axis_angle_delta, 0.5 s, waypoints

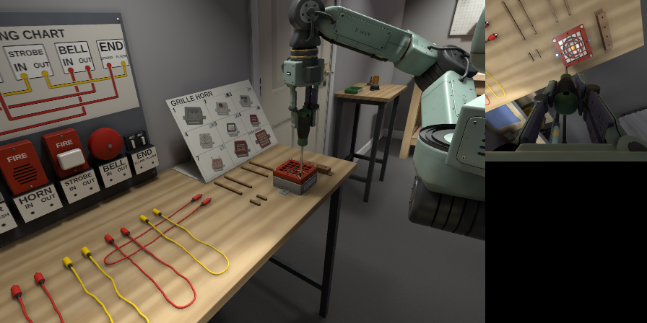R 587 -41 233, 0 0 -100, -22 -98 0, 31. Base. Camera 130 483 449, 73 -52 -44, -60 -80 -6

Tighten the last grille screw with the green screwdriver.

position: -0.2 0.2 0.0; rotation: 0.00 0.00 1.00 66.6; gripper: 2.2
